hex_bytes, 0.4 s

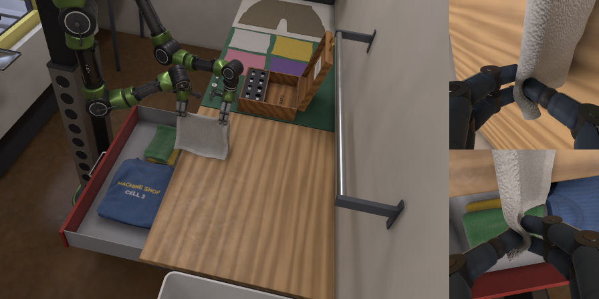R -90 1146 1339, 0 99 -12, -23 -11 -97, 0, tips 0 -10 141, 12 5 144, -12 6 145. L 95 1146 1300, -15 73 -67, 16 68 71, 0, tips 0 7 141, 12 -11 145, -12 -10 145. Base. Camera 2128, 6 71 70, 100 -9 0

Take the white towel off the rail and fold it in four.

7EE5D797B6B87F57E8FFF8008008008007F27F8800800800803A9E8037F48097FDFFF800800800800800800800800800800800800
